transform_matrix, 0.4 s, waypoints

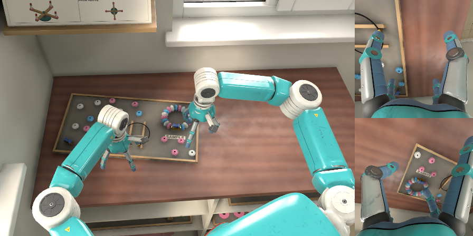R 488 -124 185, 0 0 -100, 79 61 0, 67, tips 0 -45 123, 96 0 109, 0 36 124, -96 0 109. L 550 142 93, 1 0 -100, -97 -25 -1, 126, tips 0 73 123, 73 0 123, 0 -73 123, -73 0 123. Base. Camera 7 246 1080, 49 -29 -82, -46 -89 4
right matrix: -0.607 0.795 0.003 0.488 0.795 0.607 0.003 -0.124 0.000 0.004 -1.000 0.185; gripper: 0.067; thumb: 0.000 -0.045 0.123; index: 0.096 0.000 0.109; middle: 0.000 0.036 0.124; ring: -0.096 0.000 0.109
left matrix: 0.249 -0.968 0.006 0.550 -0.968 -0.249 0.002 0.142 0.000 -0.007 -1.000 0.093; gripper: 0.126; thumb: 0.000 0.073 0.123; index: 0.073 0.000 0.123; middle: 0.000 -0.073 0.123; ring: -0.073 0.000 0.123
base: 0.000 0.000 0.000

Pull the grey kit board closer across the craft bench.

right matrix: -0.610 0.792 0.004 0.488 0.792 0.610 0.002 -0.124 -0.001 0.004 -1.000 0.185; gripper: 0.039; thumb: 0.000 -0.027 0.123; index: 0.095 0.000 0.109; middle: 0.000 0.024 0.124; ring: -0.095 0.000 0.109
left matrix: 0.249 -0.969 0.006 0.540 -0.969 -0.249 0.001 0.115 0.000 -0.007 -1.000 0.074; thumb: 0.000 0.072 0.123; middle: 0.000 -0.072 0.123
base: 0.000 0.000 -0.001
